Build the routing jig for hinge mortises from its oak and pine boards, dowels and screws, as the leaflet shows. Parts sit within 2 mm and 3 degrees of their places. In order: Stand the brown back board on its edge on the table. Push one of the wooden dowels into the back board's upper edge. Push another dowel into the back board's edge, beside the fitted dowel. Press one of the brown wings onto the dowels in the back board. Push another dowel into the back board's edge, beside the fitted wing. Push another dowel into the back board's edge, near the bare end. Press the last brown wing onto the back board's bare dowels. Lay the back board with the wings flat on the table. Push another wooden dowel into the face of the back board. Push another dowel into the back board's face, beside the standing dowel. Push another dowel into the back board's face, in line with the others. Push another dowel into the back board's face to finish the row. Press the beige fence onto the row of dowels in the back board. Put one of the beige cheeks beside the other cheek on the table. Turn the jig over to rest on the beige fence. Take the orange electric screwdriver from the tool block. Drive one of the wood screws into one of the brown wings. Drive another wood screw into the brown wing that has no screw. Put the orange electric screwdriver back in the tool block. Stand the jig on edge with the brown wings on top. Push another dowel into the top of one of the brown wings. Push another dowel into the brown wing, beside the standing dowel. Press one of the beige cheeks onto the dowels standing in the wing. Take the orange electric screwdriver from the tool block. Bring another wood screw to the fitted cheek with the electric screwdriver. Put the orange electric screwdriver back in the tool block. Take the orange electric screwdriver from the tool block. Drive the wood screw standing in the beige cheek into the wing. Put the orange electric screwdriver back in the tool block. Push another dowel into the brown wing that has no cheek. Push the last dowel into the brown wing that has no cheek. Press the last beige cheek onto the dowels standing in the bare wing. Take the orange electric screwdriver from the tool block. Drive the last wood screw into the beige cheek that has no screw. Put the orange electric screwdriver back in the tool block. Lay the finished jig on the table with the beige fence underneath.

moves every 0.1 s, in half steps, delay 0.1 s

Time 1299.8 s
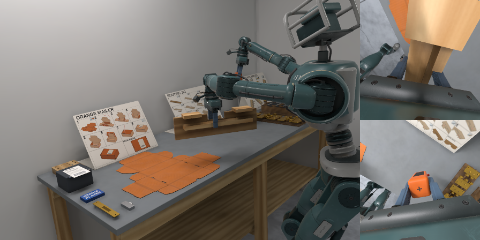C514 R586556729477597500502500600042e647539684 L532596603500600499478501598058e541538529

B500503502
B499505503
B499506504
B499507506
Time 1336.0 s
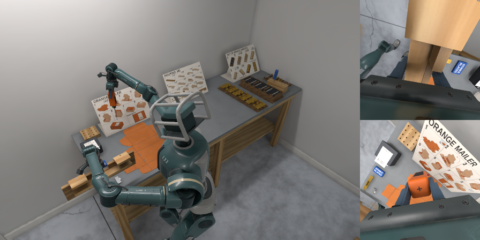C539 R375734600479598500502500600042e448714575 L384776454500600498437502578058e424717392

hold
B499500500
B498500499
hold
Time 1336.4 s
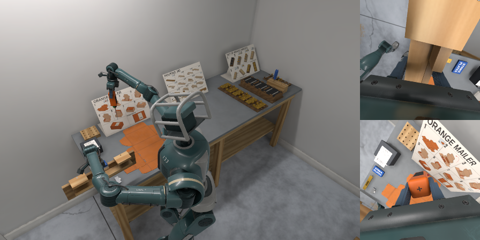C539 R376734601479598500503500600042e449714575 L384776455501600498438502578058e425717393

B498500498
B497499498
B496499497
B496499497
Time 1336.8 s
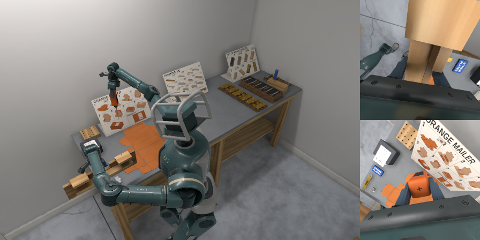C539 R378733602479598501503500600042e451714576 L385776456500600498438502579058e425717393

B495499496
B494499496
B494499496
B494499496
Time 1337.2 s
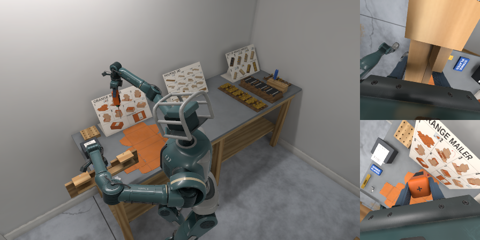C539 R382733604479598501504500600042e454714577 L388775458500600498439502579058e427717395

B493499495
B492499494
B492499494
B492498494
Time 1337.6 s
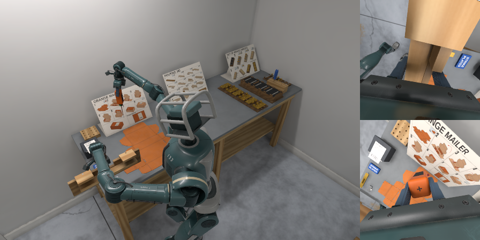C539 R387733607479598501506500600042e459714578 L391775461500600498440502580058e429717397

B491498494
B490498494
B490498493
B490498493
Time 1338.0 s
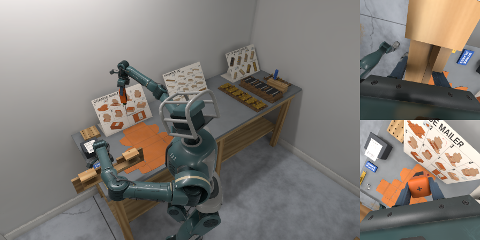C539 R394733610479598501508500600042e464714580 L395775464500600498442502581058e431717399

B490498493
B490498493
B489498492
B489499492
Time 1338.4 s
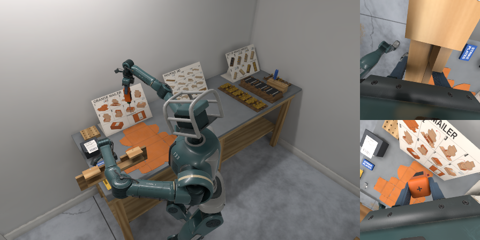C539 R401733614479598502510500600042e471714582 L399775467500600498443502582058e434717402

B489498492
B489498492
B489498492
B489498492
